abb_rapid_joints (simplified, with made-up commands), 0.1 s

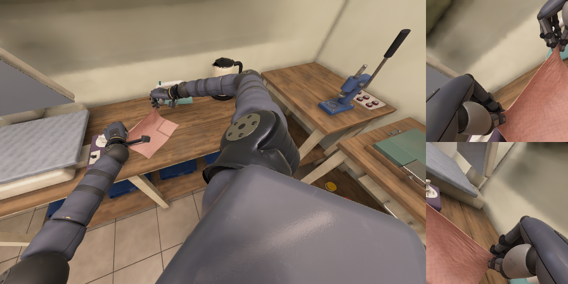R joints 48 72 -67 73 -22 12 101, 632 -498 112, 48 11 -87, 85 19 50, 0, tips 13 38 125, 23 48 125, 3 52 128, -12 47 122, -28 49 110. L joints 62 -16 -87 50 -8 -32 78, 633 -285 111, 47 -33 -82, -67 48 -57, 0, tips 15 -43 125, 19 -51 126, 4 -46 124, -12 -47 122, -28 -49 109. Torso joints 674. Camera 82 -67 617, 25 -54 -80, -91 -42 0
T_ROB_R: MoveAbsJ [47.8,72.1,-67.5,73.5,-21.9,11.9,100.6], v10, fine, tool0;
T_ROB_R: g_MoveTo 0.0;
T_ROB_R: Set_thumb [13.4,38.1,125.4];
T_ROB_R: Set_index [22.8,47.9,124.9];
T_ROB_R: Set_middle [3.1,51.7,127.6];
T_ROB_R: Set_ring [-12.3,47.4,121.9];
T_ROB_R: Set_little [-27.9,48.6,109.6];
T_ROB_L: MoveAbsJ [62.0,-15.8,-86.8,49.8,-8.1,-31.9,77.8], v10, fine, tool0;
T_ROB_L: g_MoveTo 0.0;
T_ROB_L: Set_thumb [14.9,-42.5,124.5];
T_ROB_L: Set_index [18.6,-51.4,125.8];
T_ROB_L: Set_middle [4.1,-46.4,124.4];
T_ROB_L: Set_ring [-12.5,-46.8,122.0];
T_ROB_L: Set_little [-27.7,-49.3,108.7];
Set_torso [674.5];

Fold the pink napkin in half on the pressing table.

T_ROB_R: MoveAbsJ [32.6,72.4,-54.3,76.4,-15.1,10.2,90.3], v800, fine, tool0;
T_ROB_R: Set_thumb [17.4,65.2,114.6];
T_ROB_R: Set_index [20.0,37.5,120.6];
T_ROB_R: Set_middle [4.6,40.8,122.0];
T_ROB_R: Set_little [-27.8,48.6,109.6];
T_ROB_L: MoveAbsJ [58.7,-14.7,-88.8,52.2,-12.9,-33.3,81.4], v200, fine, tool0;
T_ROB_L: Set_thumb [17.3,-64.5,114.9];
T_ROB_L: Set_index [19.4,-35.5,119.7];
T_ROB_L: Set_middle [4.6,-42.4,122.3];
T_ROB_L: Set_ring [-12.5,-46.7,122.0];
T_ROB_L: Set_little [-27.5,-50.1,108.7];
Set_torso [675.7];
